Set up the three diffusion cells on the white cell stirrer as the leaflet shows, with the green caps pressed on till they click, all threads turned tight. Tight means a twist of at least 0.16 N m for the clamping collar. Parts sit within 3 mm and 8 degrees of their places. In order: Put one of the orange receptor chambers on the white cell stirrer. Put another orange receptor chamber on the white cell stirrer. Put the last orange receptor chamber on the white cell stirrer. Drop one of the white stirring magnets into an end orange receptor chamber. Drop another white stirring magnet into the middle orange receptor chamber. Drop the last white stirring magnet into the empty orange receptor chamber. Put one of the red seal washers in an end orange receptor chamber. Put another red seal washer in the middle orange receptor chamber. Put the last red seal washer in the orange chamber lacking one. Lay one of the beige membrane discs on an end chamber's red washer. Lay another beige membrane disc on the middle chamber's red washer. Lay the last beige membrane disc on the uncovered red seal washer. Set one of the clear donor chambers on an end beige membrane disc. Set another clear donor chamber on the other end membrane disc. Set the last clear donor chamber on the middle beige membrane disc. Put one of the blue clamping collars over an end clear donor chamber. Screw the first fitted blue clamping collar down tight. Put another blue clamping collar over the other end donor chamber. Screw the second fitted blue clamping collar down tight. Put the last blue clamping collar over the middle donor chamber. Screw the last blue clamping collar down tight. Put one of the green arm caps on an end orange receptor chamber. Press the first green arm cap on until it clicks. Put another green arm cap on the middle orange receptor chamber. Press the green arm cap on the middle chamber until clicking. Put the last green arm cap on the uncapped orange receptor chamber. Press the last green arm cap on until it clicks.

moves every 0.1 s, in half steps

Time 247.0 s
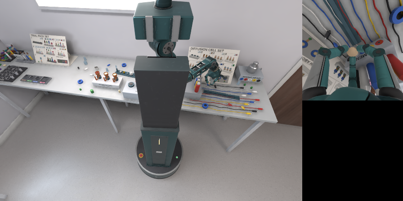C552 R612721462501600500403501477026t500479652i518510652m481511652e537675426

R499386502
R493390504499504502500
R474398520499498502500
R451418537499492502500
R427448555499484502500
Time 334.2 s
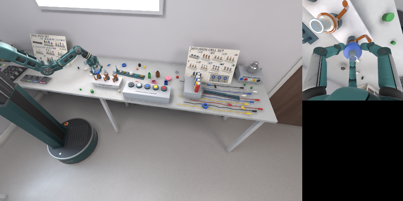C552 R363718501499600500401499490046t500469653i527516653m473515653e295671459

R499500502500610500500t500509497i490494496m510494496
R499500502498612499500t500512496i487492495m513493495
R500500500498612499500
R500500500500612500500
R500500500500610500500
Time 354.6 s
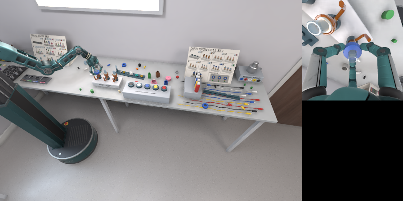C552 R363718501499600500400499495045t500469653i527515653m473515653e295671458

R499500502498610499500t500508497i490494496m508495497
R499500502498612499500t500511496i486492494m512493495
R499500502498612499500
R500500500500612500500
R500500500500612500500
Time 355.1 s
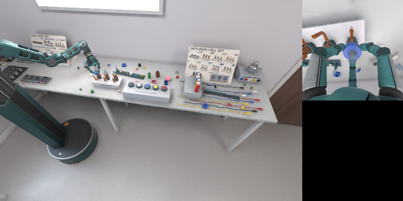C552 R363719501500600500434500575043t500470652i525515652m474515652e303661469

R500498500499608502500
R500498500499598502500
R500500500499588502500
R498498499497558501500
hold
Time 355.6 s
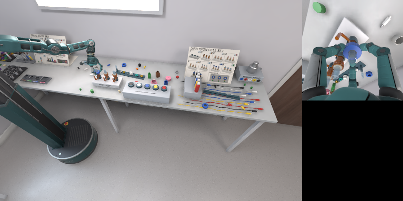C552 R363719501500600500508500600043t500470652i525515652m474515652e316642478

R497500496500504500500
hold
hold
hold
R500500500499498502500t500508498i490494497m509494497
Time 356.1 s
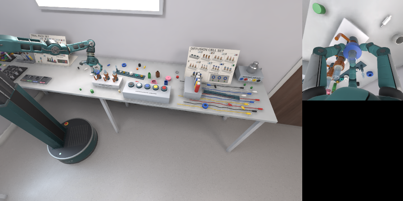C552 R363719501500600500509500600043t500470652i525515652m474515652e316642478

R498500499499496502500t500503499i496498499m503498499
R498498499500496500500t500499500i501500500m499500500
R498498499500496500500t500499500
R498498499500494500500t500498500i501501500m499501500
R500500500500488500500t500498500i502501500m498501500
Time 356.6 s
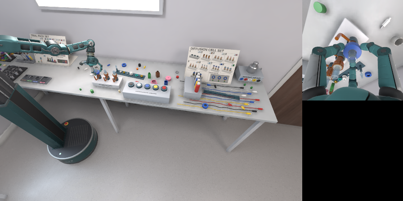C552 R363719501499600500504500600047t500467653i527516653m472516652e316643477

R500502500500458500500t500498500m498501500
R502500501500424500500
R498500499500402500500i502501500
R498498499501394498500
R498500499501390498500
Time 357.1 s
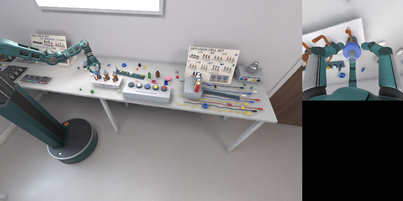C552 R363719501499600500436499576052t500466653i530517653m471517652e305659471

R498500499500390500500m499500500
R501500498500392500500
R501500498500392500500
R501500498500390500500
R500500500501392498500
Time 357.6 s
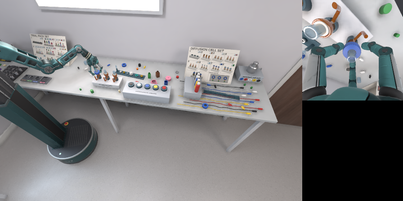C552 R363719501499600499401499490052t500466653i530517653m470517652e296670460

R501500498501426498500
R501500498501468498500
hold
hold
hold
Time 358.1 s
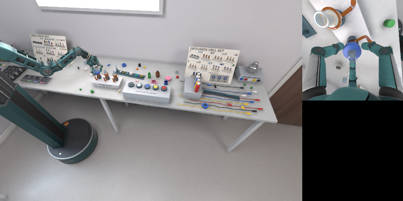C552 R363719501500600500406500467052t500466653i530517653m470517652e294672456

Rt500502500i498499500m501499500
R499500497499510502500t500506500i495497500m504498500
R498500499499548502500
R499500502500586500500t500506500i495497500m504498500
R499500502500606500500t500502499i498499499m501499499
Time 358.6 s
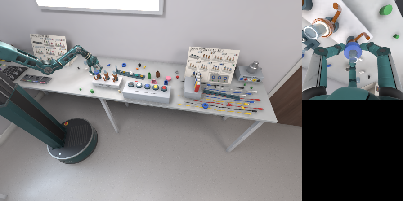C552 R363719501500600500400500507045t500470653i527516653m473516653e295671459

R499500502500612500500t500505498i493496497m505497498
R499502502498612499500t500509496i488493495m510494496
R501500503498612499500t500512496i486492494m513493495
R500500500499612502500t500511496i487492495
R500498500499610502500m512493496
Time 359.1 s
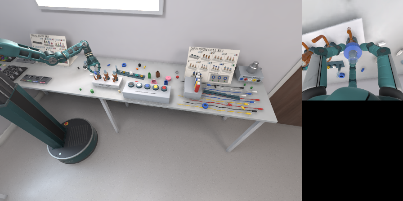C552 R363719501499600501451499587043t500471652i526515652m474515652e304659471

R501498498497602501500
R502498501498592499500
R500498500500572500500
R499498497500538500500
hold
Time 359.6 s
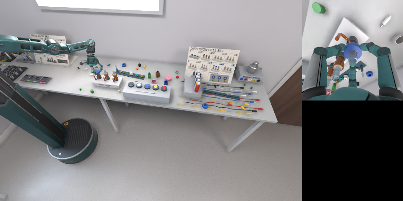C552 R363719501500600500509500600043t500471652i526515652m474515652e316642478

hold
hold
Rt500506498i493496498m507496498
R498500499500498500500t500501500i499500500m501500500
R498500499500496500500t500499500i501500500m499500500
R498500499499494502500t500498500i501501500m499501500
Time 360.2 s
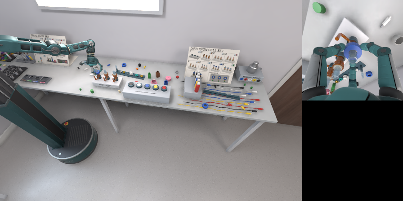C552 R363719501500600500507500600046t500469653i527516653m472516652e316643477

R498500499499494502500i501501500m498501500
R500498500500488500500t500498500i502501500m498501500
R500500500501458498500t500498500m498501500
R500500500500424500500
R498500499500402500500t500498500
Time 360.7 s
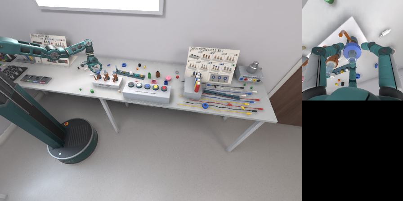C552 R363719501499600500469500595051t500466653i529517653m470517652e311651475

R500500500500394500500i501501500
R498502499500390500500
R498500499501390498500
R499500497501392498500
R501500498500392500500
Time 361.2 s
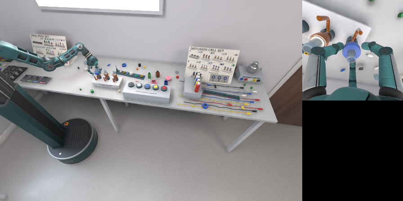C552 R363719501499600500404499528053t500465653i530517653m470517652e298667464

R501500498500392500500
R501500498501394498500
R501500498501426498500
R501498498501468498500
R500500500
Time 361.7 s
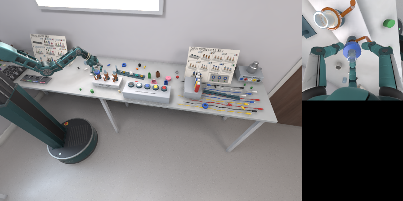C552 R363719501500600500406500467053t500465653i530517653m470517652e294672456

hold
Rt500502500i498499500m501499500
Rt500506500i495497500m504498500
R500500500499506502500
R498500499499538502500t500503500i495497500m504498500
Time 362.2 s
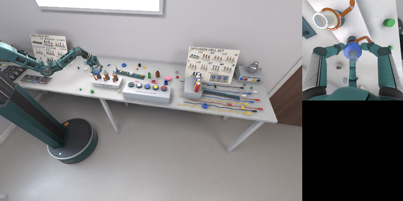C552 R363719501500600500404500471047t500469653i528516653m473516652e295672456

R498500499499580502500t500502499i498499499m501500500
R499502502500604500500t500506498i493496497m505497498
R499500502500610500500t500511496i489493495m510494496
R499500502498610499500t500512496i486492494m513493495
R500500500498612499500i487492495
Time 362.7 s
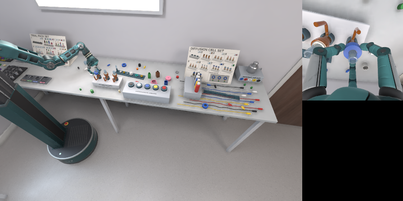C552 R363719501500600500419500558044t500470652i526515652m474515652e299666465

R502498501498612499500
R500498500500612500500
R500498500500604500500
R500498500499594502500
R500498500499576502500
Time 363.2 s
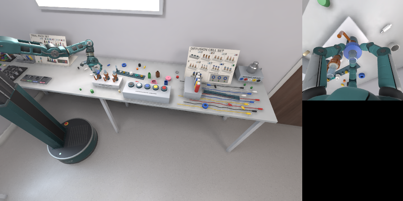C552 R363719501500600500496500600044t500470652i526515652m474515652e312648476

R499498497500544500500
R499500497500516500500
R497500498
hold
hold
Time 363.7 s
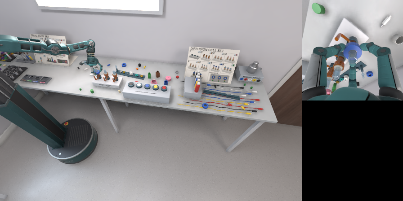C552 R363719501500600500509500600044t500470652i526515652m474515652e316642478

hold
Rt500507498i492495497m508495498
R498498499500496500500t500502500i498499500m502499500
R498498499500494500500t500499500i501500500m499500500
R498500499499494502500t500499500i501501500m499501500
Rt500498499i501501499m499501499
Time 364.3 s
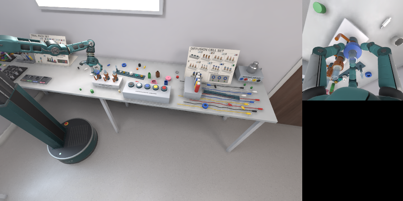C552 R363719501499600500505500600048t500468653i528516653m472516652e316643477

R502500501500490500500t500498500i502501500m498501500
R502500501501458498500t500498500i502501500m498501500
R500500500500422500500t500499500
R497500498500402500500m501500500
R498498499500394500500t500499500m500500501
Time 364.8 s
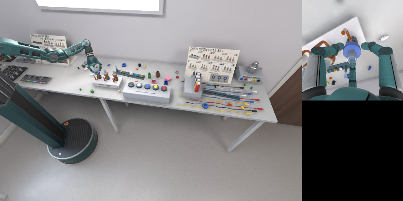C552 R363719501499600500460499592052t500466653i530517653m470517652e308655473

R498500499500392500500
R501500498501390498500m499500500
R501502498501390498500
R499500497500390500500
R498500499500392500500
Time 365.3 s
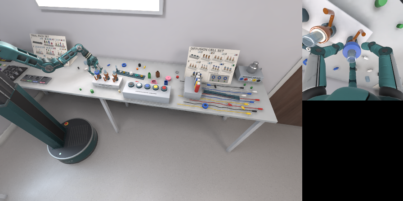C552 R363719501499600500400499509052t500465653i530517653m470517652e296669462

R501500498501394498500
R503500499501426498500
R503498499501468498500
R500500500
hold
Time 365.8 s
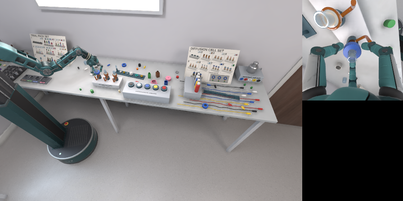C552 R363719501500600500406500467053t500465653i530517653m470517652e294672456

hold
hold
R499500497499502502500t500505500i496498500m503498500
R500500500499510502500m504498500
R500500500500546500500t500505500i496497500m504498500
R499500502500586500500i496497500m504498500
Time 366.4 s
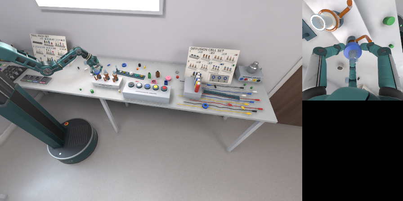C552 R363719501500600500402499479046t500469653i527515653m473516652e295672457

R499500502500606500500t500503499i497498499m503498499
R499500502500612500500t500507498i492495497m507496498
R499500502498612499500t500511496i488493495m512493495
R502500501497612501500i488493495
R502500501499612502500
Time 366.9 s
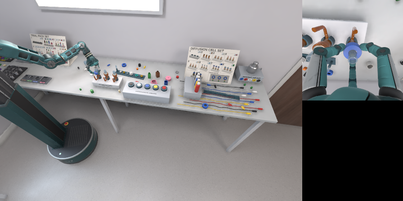C552 R363719501499600500428499569042t500471652i525515652m474515652e302662468

R500498500500610500500
R500498500498600499500
R501498498498588499500
R501498498500572500500
R499498497499540502500
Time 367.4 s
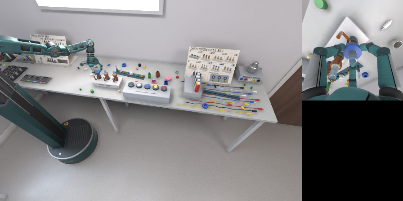C552 R363719501500600500503500600042t500470652i525514652m474515652e315644477

R497498498499514502500
hold
hold
R497498498500498500500t500506498i493496498m507496498
R497498498500496500500t500501500i499499500m501499500
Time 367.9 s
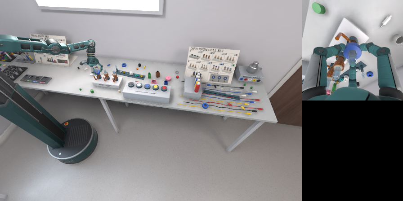C552 R363719501500600500508500600043t500470652i525514652m474515652e317642478

R497498498500496500500t500499500i501500500m499500500
R498500499500496500500t500499500i501501500m499501500
R498500499500494500500t500498500i502501500m499501500
R500500500500488500500t500498500i502501500m498501500
R500500500500458500500t500497500i502501500
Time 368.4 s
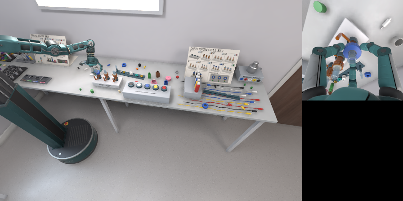C552 R363719501500600500502500600049t500467653i527516652m471517653e315644477

R501500503500424500500
R498502499500402500500i502501500
R498500499501394498500
R498500499501392498500
R498500499500390500500
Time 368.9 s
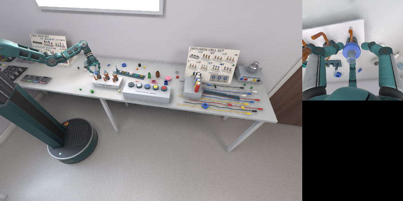C552 R363719501499600501428499570052t500465653i530517653m470517653e302662469

R501500498500390500500
R501500498500390500500
R501500498501392498500
R499500497501394498500
R501500498501426498500
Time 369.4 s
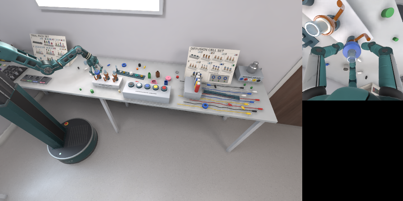C552 R363719501499600500402499481053t500465653i530517653m470517653e295671457

R501500498501468498500
R500500500500494500500
hold
Rt500503500i498499500m502499500
Rt500506500i496497500m505497500
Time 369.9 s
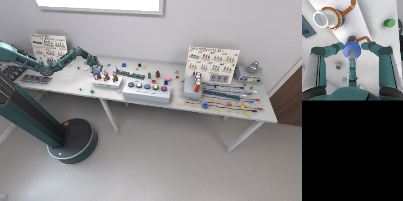C552 R363719501500600500406500467052t500466653i529517653m470517653e294672456

R501500498500506500500t500506500
R498500499500538500500t500501500i499499500m505497500
R498500499499580502500t500504499i496498499m504498499
R499502502499604502500t500513495i486492494m513493494
R502500501498612499500t500521491i477487489m521488489
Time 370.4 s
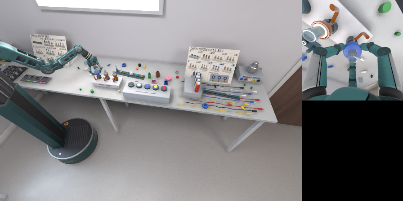C552 R363719501499600500401499512043t500469653i526515652m475514652e296670461

R499500502498612499500t500523490i474485487m524486487
R499498502500614500500i475485487
R498498499500616500500m521488489
R497498498498614499500i474484486m519489490
R497498498500606500500i475484487
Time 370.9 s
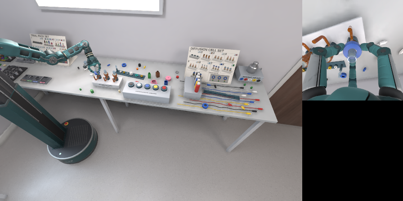C552 R364719501501600500454500589042t500469653i527515652m477513651e306657472

R494498499501598503500
R497498501499584502500i476485487m523487489
R497496501499552502500i477485488
Ri477485488
R496498500502510501500i477485488m524486488
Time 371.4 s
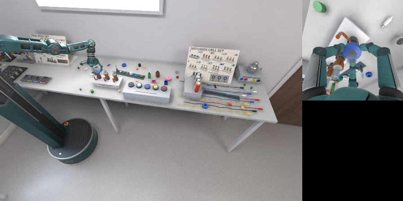C552 R364719501500600499506501600042t500470652i525514652m475514652e316642478

Ri477485488m524485488
Ri477485488
R498498499500500500500i478485488m524485487
Ri478485488m524485487
Ri477485488m524485487
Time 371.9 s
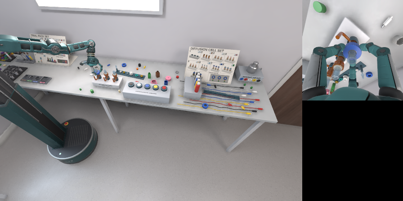C552 R364719501500600499506501600042t500470652i525514652m475515652e316642478

Ri478485488m524485487
R498498499500500500500t500518493i482487491m520487491
R497498501502484501500t500507498i493495497m508495497
R496498500502464501500t500499500i501500500m499500500
R496498500500468500500t500499500
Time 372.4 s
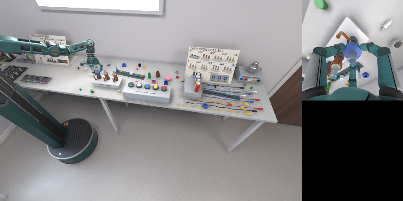C552 R363719501500600500494500600045t500468653i526515652m473515652e313647476

Rt500499500i501501500m499500500
R500498500500498500500t500499500i501501500m499501500
Rt500497500i503502500m497502500
hold
hold
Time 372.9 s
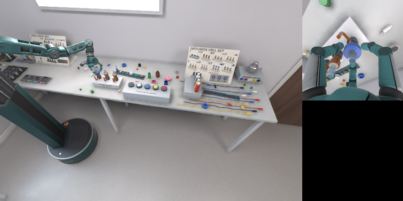C552 R363719501500600500487500599052t500465653i529517652m470517653e312649476

R500500500
R500498500502500497500t500497500i504502500m497502500
R500490500509500489500t500496500m496502500
R498484499515500481500i504502500
R496478495519500474500
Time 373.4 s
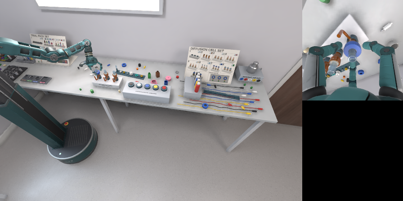C552 R363717501507600505487496599061t500461653i533519652m466519653e307656472

R495476493518500471500
R495476493519500469500
R498478492522500469500
R497480489523500467500
R498474471516500470500
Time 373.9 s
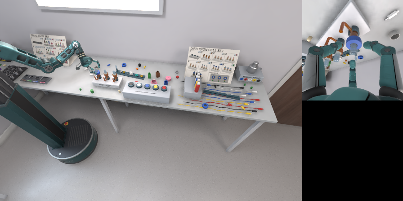C552 R363711499533591523484481597063t500460653i534520652m466520653e293671460

R495464438507502479500
R495464410498504487500
R495480394495508493500
R497494391493510496500
R496500388489510499500
